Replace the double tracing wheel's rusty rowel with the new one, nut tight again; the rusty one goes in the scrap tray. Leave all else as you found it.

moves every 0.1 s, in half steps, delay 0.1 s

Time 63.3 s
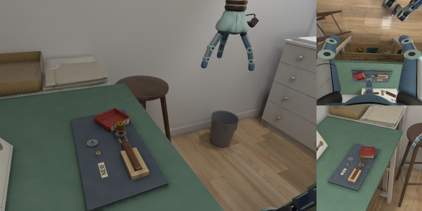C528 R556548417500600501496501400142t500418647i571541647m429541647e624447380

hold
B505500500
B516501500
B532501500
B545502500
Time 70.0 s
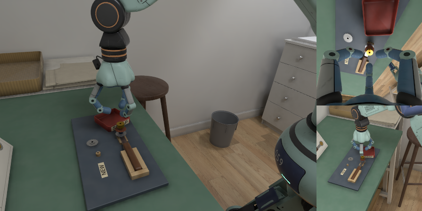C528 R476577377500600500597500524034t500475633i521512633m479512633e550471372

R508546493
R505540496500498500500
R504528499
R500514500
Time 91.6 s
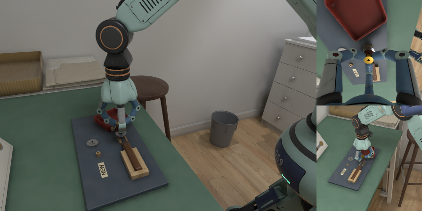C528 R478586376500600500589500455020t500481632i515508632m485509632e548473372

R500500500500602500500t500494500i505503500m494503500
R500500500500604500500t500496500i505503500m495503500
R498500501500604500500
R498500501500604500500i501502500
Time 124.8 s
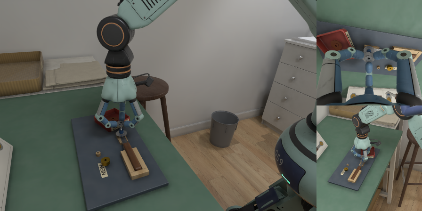C528 R478585376500600500507500400024t500478632i516509631m483509631e548473372

R500508500
R500514500
R500516500
R500516500
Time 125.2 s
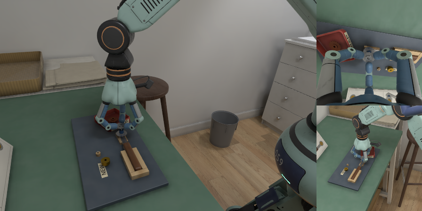C528 R478588376500600500507500400024t500478632i516509631m483509631e547474372

hold
Ri499498499m502498499
hold
hold
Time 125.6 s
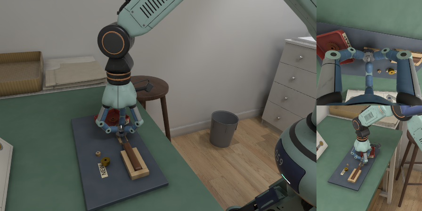C528 R478589376500600500507500400024t500478632i516509631m483509631e547474372

Rt500501500i500499500m501499500
Rt500501500i499500500m500500499
Rt500498500i502501500m498501500
Rt500495500i504502500m496502500
Rt500493500i507504500m494504500
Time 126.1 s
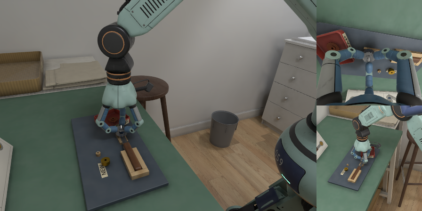C528 R478589376500600500507500400030t500475632i519510632m480511632e547474372

Rt500496501m495503501
Ri504503501
hold
hold
hold
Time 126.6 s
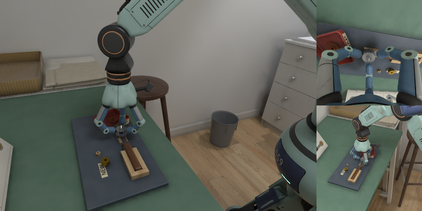C528 R478589376500600500507500400039t500472633i524514632m477514632e547474372

Rm500501500
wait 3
R500488500
R499476498
R498468488
R494468475t500501500
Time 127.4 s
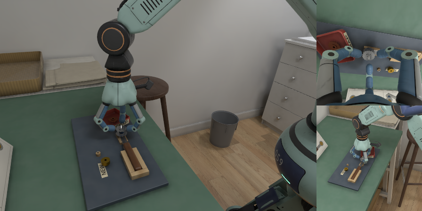C528 R478586376500600500507500400039t500472633i524514632m477514632e549472372

R491480452t500503499i497498499m503498499
R487494435t500501500i500499500m500499500
R485500423t500502499i497498499m503498499
R485500421t500499500i500500501m500500501
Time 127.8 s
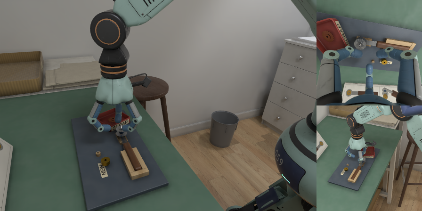C528 R475582362500600500507500400035t500474632i522513632m478513632e548473366

R485504429t500501499i497499499m503499499
R488510443t500503499i496498498m504498498
R494522462t500501500i500500501m500500501
R496532480t500500501i502501501m498501501
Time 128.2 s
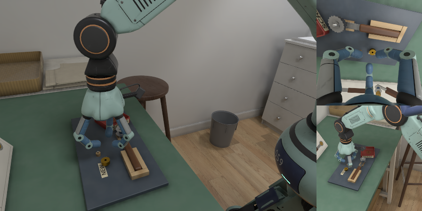C528 R473584350500600500507500400030t500476631i519511631m481511631e546476360

R498532494
R499524498
R500512500
hold
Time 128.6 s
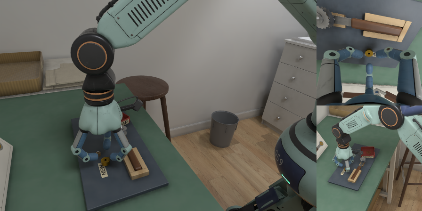C528 R473589349500600500507500400034t500476632i522513633m478513632e544479360

hold
R502514499
R502526499
R500528500
